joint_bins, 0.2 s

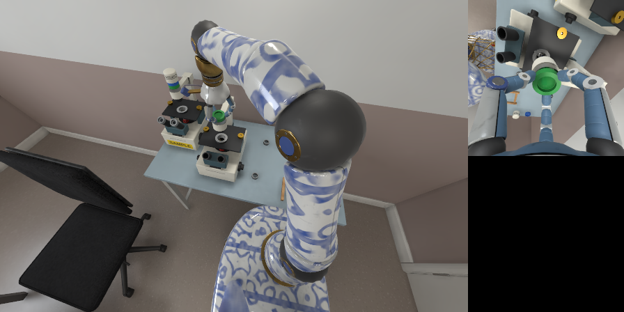R joints -43 17 -3 80 -4 75 55, 447 308 322, 15 3 -99, 96 -24 14, 40, tips 0 -27 146, 24 15 145, -25 15 146. Torso joints 464. Base. Camera 10 164 717, 55 11 -83, 19 -98 0

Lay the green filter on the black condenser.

134 137 129 115 137 141 120 45 128 128 128 128 128 128 128 128 128 128 128 128 128
